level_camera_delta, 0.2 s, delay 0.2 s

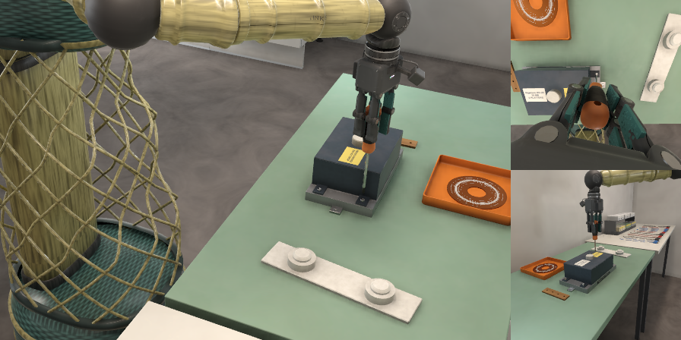R 250 674 1213, 0 100 0, -66 0 -75, 31. Camera 1701, 2 54 84, 100 -3 0

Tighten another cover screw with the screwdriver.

R500507499500500500491
